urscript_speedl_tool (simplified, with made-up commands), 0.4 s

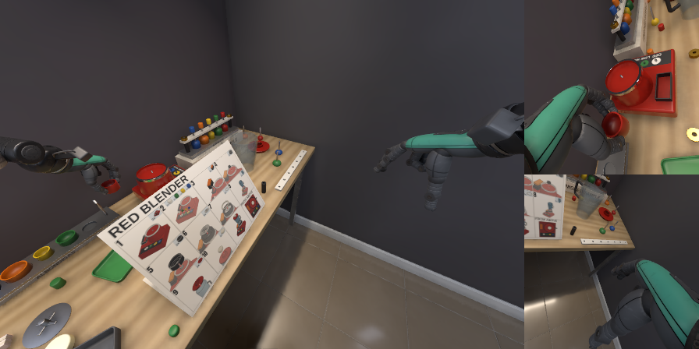R 293 243 270, 0 100 0, -26 0 97, 96, tips 15 -12 123, 23 106 124, 6 106 125, -10 40 66, -21 39 60. L -488 377 413, 1 100 2, 5 2 -100, 35, tips 15 -22 124, 23 -72 125, 6 -72 125, -10 -42 56, -22 -42 51. Base. Head 0 36. Camera 573, 0 63 78, 100 0 0

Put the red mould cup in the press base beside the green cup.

right: speedl(in_tool([0.000, 0.000, 0.000, 0.00, 0.00, 0.00]), a=5)
right: rq_move(0)
right: set_thumb([0.000, 0.000, 0.000])
right: set_index([0.000, 0.000, 0.000])
right: set_middle([0.000, 0.000, 0.000])
right: set_ring([0.000, 0.000, 0.000])
right: set_little([0.000, 0.000, 0.000])
left: speedl(in_tool([-0.123, 0.014, 0.000, -0.01, -0.01, -0.70]), a=5)
left: rq_move(201)
left: set_thumb([0.000, 0.000, 0.000])
left: set_index([0.000, 0.000, 0.000])
left: set_middle([0.000, 0.000, 0.000])
left: set_ring([0.000, 0.000, 0.000])
left: set_little([0.000, 0.000, 0.000])
set_base([0.000, 0.000, 0.000])
set_head([0.00, 0.00])
